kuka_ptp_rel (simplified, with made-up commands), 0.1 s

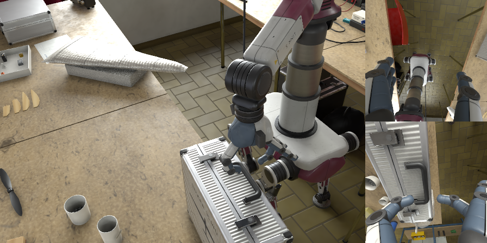R joints 107 13 -58 62 -118 66 29, 550 -602 324, 10 -1 -99, 8 100 0, 43, tips 0 -33 131, 23 102 130, 0 28 129, -23 102 130. L joints 113 4 87 84 113 91 -11, 454 -73 488, 0 0 -100, 0 -100 0, 126, tips 0 76 145, 23 -74 147, 0 -74 147, -23 -74 147. Torso joints 338. Camera 1023 -926 948, -72 26 -64, 40 91 -9

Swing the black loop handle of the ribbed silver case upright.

R: PTP_REL {A1 0.04, A2 -0.05, A3 -0.01, A4 0.10, A5 0.01, A6 -0.03, A7 -0.04}
R: GRIP(45.6)
R: SET_index({index_x 0.0, index_y -0.1, index_z 1.0})
R: SET_middle({middle_x 0.0, middle_y -2.7, middle_z -0.8})
R: SET_ring({ring_x 0.0, ring_y -0.1, ring_z 1.0})
L: PTP_REL {A1 0.01, A2 0.04, A3 0.01, A4 0.07, A5 0.00, A6 -0.01, A7 0.03}
